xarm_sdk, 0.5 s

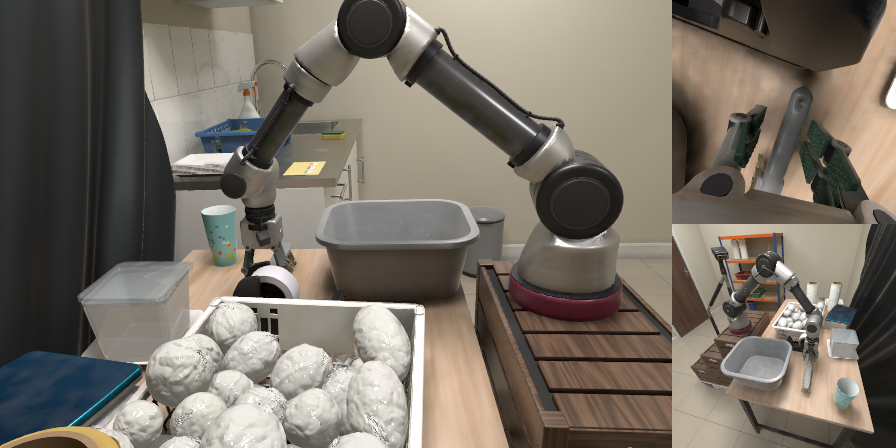R 838 -238 56, 0 0 -100, 100 0 0, 56. Camera 552 747 527, 12 -94 -33, -99 -11 -5
arm.set_servo_cartesian([837.8, -238.0, 56.4, 179.7, 0.1, 90.0])
arm.set_gripper_position(425)

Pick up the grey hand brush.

arm.set_servo_cartesian([838.4, -237.5, 55.8, 179.7, 0.0, 90.0])
arm.set_gripper_position(132)
